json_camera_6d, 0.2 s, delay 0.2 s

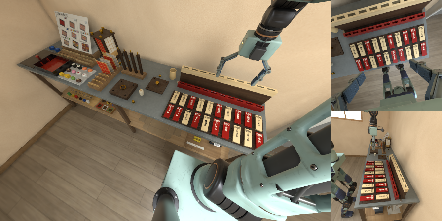R 308 -138 498, 0 53 85, 93 31 -19, 138. Base. Camera 718, 0 -53 -85
{"arm": {"position": [0.308, -0.138, 0.498], "rotation": [0.362, -0.789, 0.497, 0.932, 0.307, -0.191], "gripper": 0.138}, "base": [0.000, 0.000, 0.000]}

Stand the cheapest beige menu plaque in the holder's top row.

{"arm": {"position": [0.377, -0.145, 0.569], "rotation": [0.323, -0.805, 0.497, 0.946, 0.276, -0.169], "gripper": 0.138}, "base": [0.000, 0.000, 0.000]}
